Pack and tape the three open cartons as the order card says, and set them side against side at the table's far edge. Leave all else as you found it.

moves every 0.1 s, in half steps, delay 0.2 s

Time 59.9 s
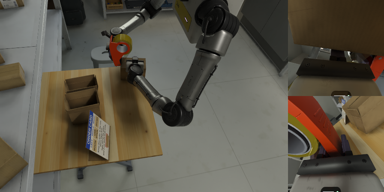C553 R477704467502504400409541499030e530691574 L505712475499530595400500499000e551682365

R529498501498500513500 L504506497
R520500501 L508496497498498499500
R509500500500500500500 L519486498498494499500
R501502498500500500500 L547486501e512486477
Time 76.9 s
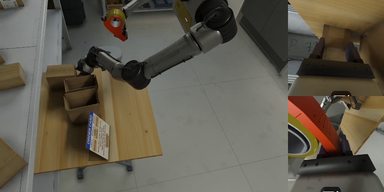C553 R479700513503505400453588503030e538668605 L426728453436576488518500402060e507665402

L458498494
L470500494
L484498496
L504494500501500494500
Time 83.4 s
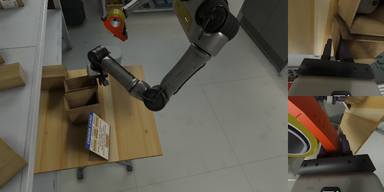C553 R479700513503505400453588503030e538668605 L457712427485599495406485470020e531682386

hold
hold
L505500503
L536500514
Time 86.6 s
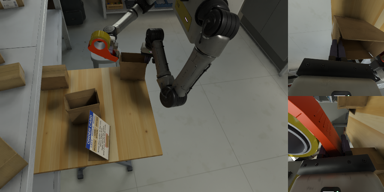C553 R468702467504503400480598503030e516684576 L522712472484599500401484499001e553698400

L500500500500500500540
L499500502500500500540
R500500500 L499500502500500500540
L500498500500500500540
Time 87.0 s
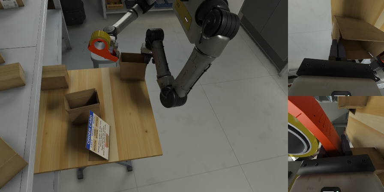C553 R468701467504503400480598502030e516684576 L521712471484599500401484499004e553698400

L500498500500500500533
L500500500
hold
hold
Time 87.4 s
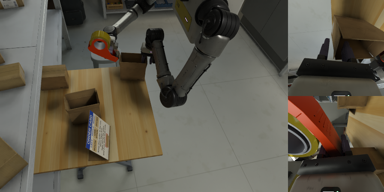C553 R468702467504503400480598502030e516684576 L522712472484599500401484499040e553698400

R502498501 L496498498
R512500499 L481486497499500502500e464486491
R522504500 L464474495500500504500e440474485
R527502500500502500500 L460480495e452478489
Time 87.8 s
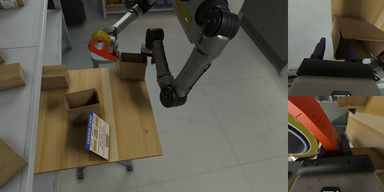C553 R468702467504503400480598502030e517684576 L522712472484599500401484499055e552698400

R527500500 L469496495
R530506502 L476510499
R530514502 L476516499
R522520500 L478518500
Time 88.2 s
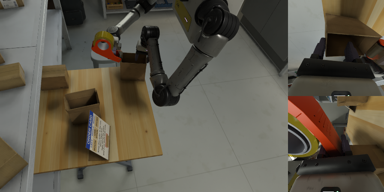C553 R474702467503504400480598503030e520684578 L514708471482598500402482499055e543694398

R514526498 L480522499
R507528499 L487524500
R504528500 L492526498
R503516499 L498516499
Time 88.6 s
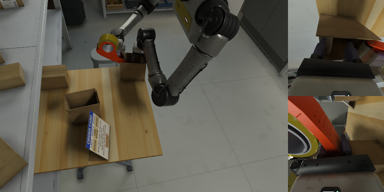C553 R479706467503503400480598503030e524686578 L509712471483598500402483499055e542693397

L500506500
hold
R497500501
hold
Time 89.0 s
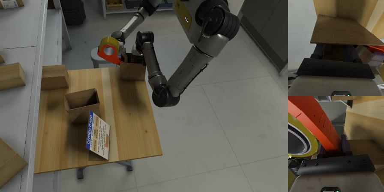C553 R480710467503503400480598503030e525688577 L509716470483598500402483499055e543693397

hold
hold
hold
R491486500 L501496498
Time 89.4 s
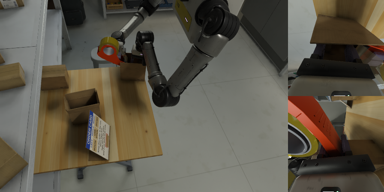C553 R479710467503504400480598503030e525687577 L508716470483598500402483499055e543693397

R484470501 L500492496500502500500
R478444507 L497480496
R479428519501500503500 L495470497500500500538
R485436546500500504500 L496468498
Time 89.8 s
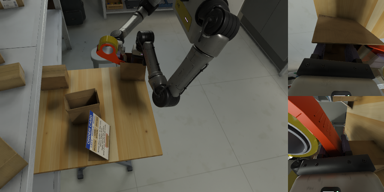C553 R478709467503504400480598503030e524686577 L509715470483598500402483500055e543693396

R496462574 L496472498
R507484589499500502500 L491484495500500496500
R512500587 L480494495500500491500e473486495
R513520567498500504500 L473498491499500488500e466480492
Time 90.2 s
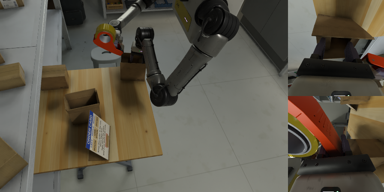C553 R475695477503504400478598503030e522679587 L508709469483598500402483500056e540692397

R514538543 L471498490499500488500e468478493
R511530519 L473498491499500488500e467476490
R506512505 L477500493501500489500e464472486
R500500500502500501500 L485512495501500494500e472474481
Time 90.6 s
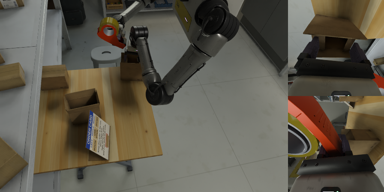C553 R478699492503503400477597503030e530676596 L503708468490600500400490500092e534689396

R496498498 L493526496e483480480
R498500486 L500536500e497492487
R502502474 L503538499
R502502465 L501532498
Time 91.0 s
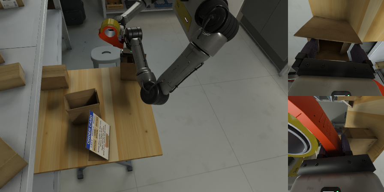C553 R478700492503504400477597503030e531676596 L499710467495600500400495500093e529683392

R500502464 L500522500
R498504465 L500512500
R498510468
R501516471
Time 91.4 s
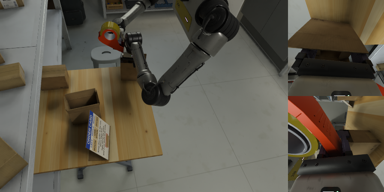C553 R479701487503504400477597503030e529678592 L500717467495600500400495500093e530684391

R500520478 L500496500
R501524485 L500474500
R499524493 L498450499500500500460e473480495
R499520497 L499436497500500500460e453460487
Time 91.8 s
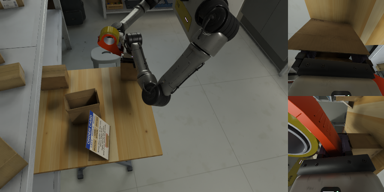C553 R478704480503504400477597503030e528682587 L500717467495600500400495500093e530684391

R498514499 L500436496503500499460e446448479
R497508501 L502456492514500498460e473458461
L504478488529500497460e511480447
R503504499 L506488488535502498460
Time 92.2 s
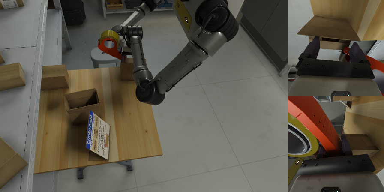C553 R478709479503504400477597503030e528684584 L500705466495600501400495500080e522677388

L506490488538502499460
L503492490538500499460e558518451
L502492487537500498460e560518457
L505494487537502498465
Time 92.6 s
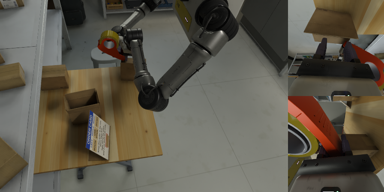C553 R478709479503503400478597503030e529684584 L501701464496597525400496500044e527675377

L503496486537502498500
L501500485537500498500
L501500485537500498500
L503500486537500498500
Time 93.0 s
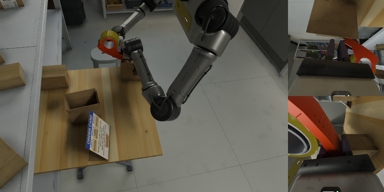C553 R478709479503503400478597503030e529684584 L501700461498586551400498500008e540677367

L503502486538500499500
L503504486538500499500
L502506487537502498500
L501510494537502498500
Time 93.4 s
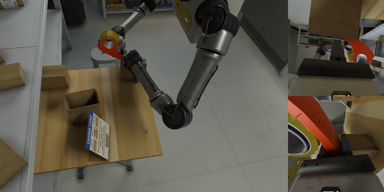C553 R478709479503503400478597503030e529684584 L502700458499569573400499500000e552677360

L499512497537500498500
L502514501537500498500
L502514505534500499500
L500508522522500500500
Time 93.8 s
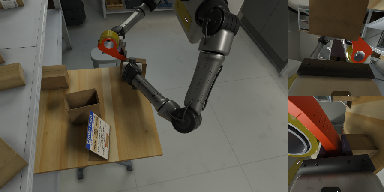C553 R478709479503503400478597503030e528684584 L502702456500546589400500500000e560679358

L501504538
L504510545
L507516544
L512522542
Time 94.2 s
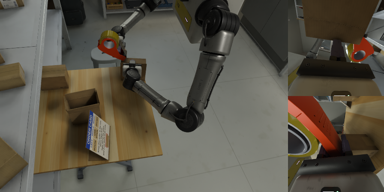C553 R478709479503503400478597503030e528684584 L502704461500530595400500500000e564684363

L516522539
L514522534
R497500496500500504500 L510520530
R478486482500500513500 L505520516
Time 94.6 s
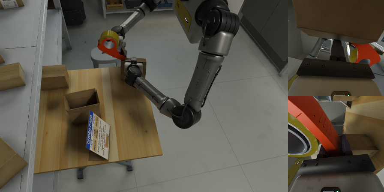C553 R478709479503503400478597503030e528684584 L504708470500531595400500500000e563688369

R453478465502500523500 L502516505
R443498449501500525500 L497510496
R450532448499500524500
R481564466499500524500
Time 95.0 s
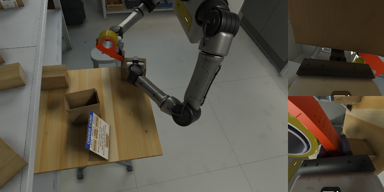C553 R475707477503504400472596503030e524685581 L506712474500530595400500500000e563690373

R505576487500502522500
R512552499502502514500
hold
hold
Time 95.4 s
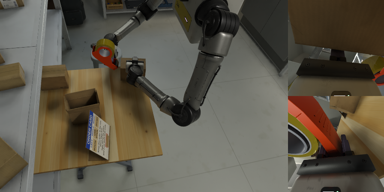C553 R468718468502504400453588503030e524691568 L505712474500530595400500500000e563691373

R500498500
R503500499
R509500496497496501500
R515498492497494501500
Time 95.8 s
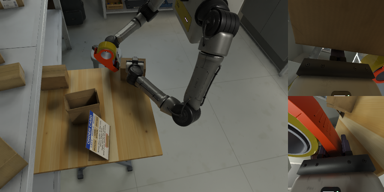C553 R469720468501505400451587504030e524692567 L505712474500530595400500500000e564691373

R514498494499496502500
hold
R504494500
R504488500
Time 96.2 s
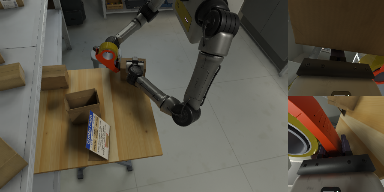C553 R471720467504504400450587501030e525692567 L505712474500530595400500500000e564691373

R504480500
R504474500
R504472500500500500500e491488518
R504472500499500502500
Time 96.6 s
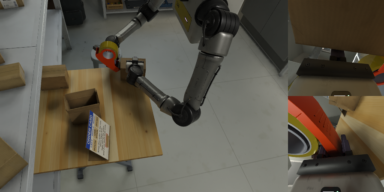C553 R471718467504504400449586501030e525692568 L505712474500530595400500500000e564691373

R504476500499500506500
R504478500500500509500
R507478499499500520500
R511480501498500530500
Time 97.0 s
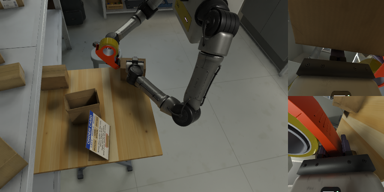C553 R471713467504504400447585502030e523690571 L505712474501530595400500500000e564691373

R513480500498500535500
R515482501500500536500
R518482500500500536500
R520484501498498535500
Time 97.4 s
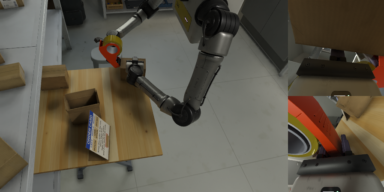C553 R472709467503504400433574501030e525690572 L505712474500530595400500500000e564691373

R521486499498498535500
R521488499499500538500
R522488500499500538500
R524492501499500533500
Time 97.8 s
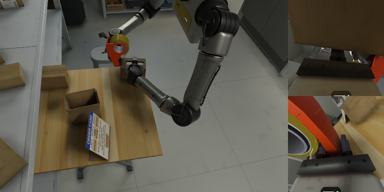C553 R476705467502504400414550500030e528690574 L505712474500530595400500500000e564690373

R527496500498500521500
R530498499498500513500 L504506500
R522502500 L510496498498496499500
L519486498498494499500
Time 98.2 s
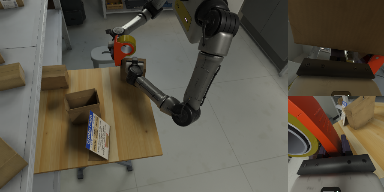C553 R480703467501504400404528500030e533691575 L505712474500530595400500500000e564690373

L547486499
R500502500500500500500 L572496500
L561512500
R504504500 L529520501
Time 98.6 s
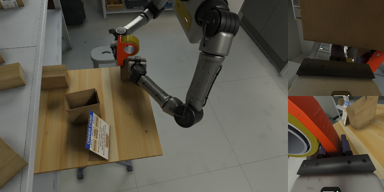C553 R482702467501504400403526500030e535691575 L510710474498531595400500498000e567690371

R512502499 L504514500
R524502501
R542504501
R552504499
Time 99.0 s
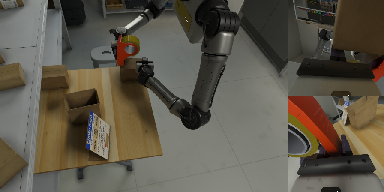C553 R483702467501504400403525500030e535691576 L518712474498530595400500497000e573690369

R547502501
R536502500 L500504496
R521502499 L503494477
L505480455
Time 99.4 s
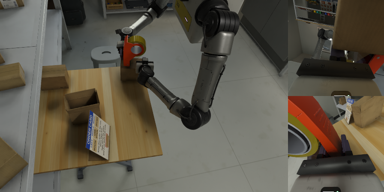C553 R492702467501504400403525500030e541691579 L518712474498530595400500498000e573690369

L501476431
R501502498500500500500 L491482421
R504502500499500511500 L458488436
R509500500500500522500 L424492459
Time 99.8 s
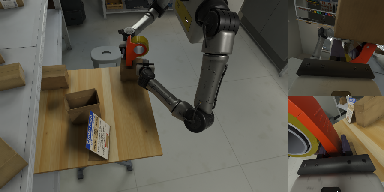C553 R495702467501504400403525500030e542691579 L519709465498531595400500497000e576685362

R512498499498500530500 L399496482e434504516
R513498500498500535500 L393500495e421508527
R515500501499500538500 L402502511
R515500501500500536500 L421504527
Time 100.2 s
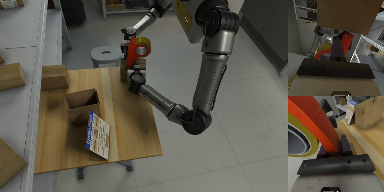C553 R497702467500504400401511500030e545691579 L504707455498531595400500498000e569683360

R513502500499500529500 L453508552
R511502501498500521500 L483512570
R506502501498500513500 L498516571
L502518557
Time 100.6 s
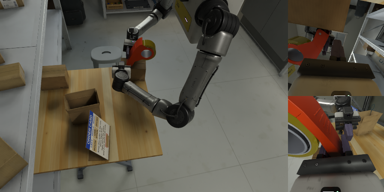C553 R500702467499503400401485500030e549692579 L487708461498530595400500498000e554686369

L502520532
R500502500501500498500 L500516509
L501510498
hold
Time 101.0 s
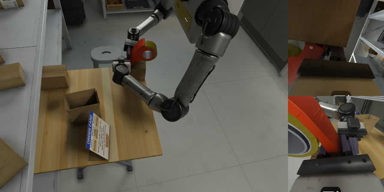C553 R501702468499502400402478500030e551693578 L487711473498530595400500498000e551690378

hold
R515502501
R531502500500502500500
R549504500500502504500
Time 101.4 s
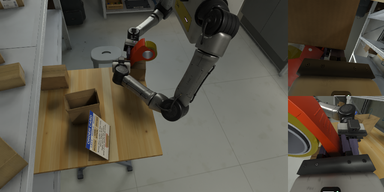C553 R501702467499503400402478500030e551693578 L487712473498530595400500498000e551690378

R560504501500500509500
R566504502500498513500
R564504501499498515500
R557504502499500515500
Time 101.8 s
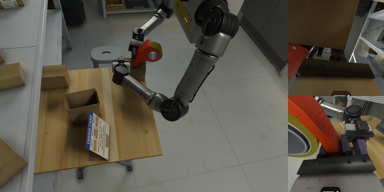C553 R508702468498503400403474501030e557692580 L487712473498530595400500498000e551690378

R551504501499500515500
R540504500499500515500
R531504500500500518500
R527506500499500524500
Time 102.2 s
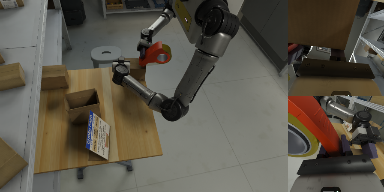C553 R520702468498502400408462501030e567690582 L487712473498530595400500498000e551690378

R524508501499500529500
R522510500499500533500
R520512501499500533500
R518514500499500533500
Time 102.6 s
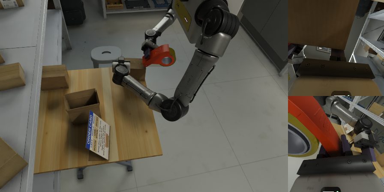C553 R526703468497501400416446502030e574690581 L487712473498530595400500498000e551690378

R515516501500500536500
R513516500500500536500
R511518501500500536500
R509518500498500535500
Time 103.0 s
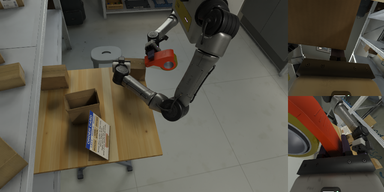C553 R531705468498500400437423502030e581689578 L487712473498530595400500498000e551690378

R506518501499500533500
R502520501499500520500
R498522499
R496528500500500500500
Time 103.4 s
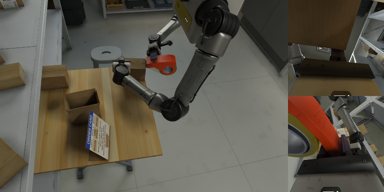C553 R534709468498498400459409502030e586689575 L487712473498530595400500498000e551690378

R496532500
R496534498
R498532499
R503522499499500497500
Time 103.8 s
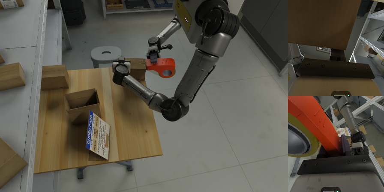C553 R534714468498498400462407502030e587690572 L487712473498530595400500498000e551690378

R506510501500500496500
R506502501
hold
hold
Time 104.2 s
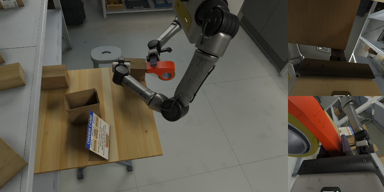C553 R535720468498498400461408503030e588691570 L487712473498530595400500498000e551690378

R501498498499500497500
hold
R504498505 L504504497
R514490530501500494500 L508490493
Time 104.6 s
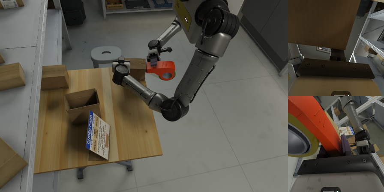C553 R535720468498498400460408503030e588691570 L487712473498530595400500498000e551690378

R524480555501500489500 L513476488494500499540
R520474566500500487500 L513478491471502499540
R509470567499500484500 L515488492446502500540
R489468557499500479500 L512492490437500500540
